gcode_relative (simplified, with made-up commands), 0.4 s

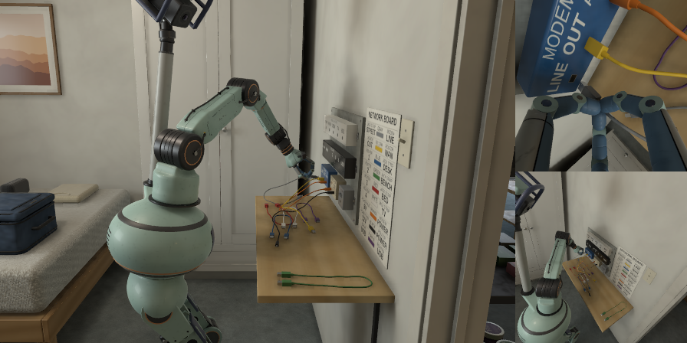R 600 361 914, 61 -18 -77, -74 23 -63, 0, tips 0 -9 131, 7 1 134, -8 1 134. Base. Camera -144 -1226 1344, 29 93 -23, 96 -30 1

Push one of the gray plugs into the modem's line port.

G91 G1 X2.8 Y-0.6 Z0.2 A0.9 B-2.2 C-1.0 S0.0
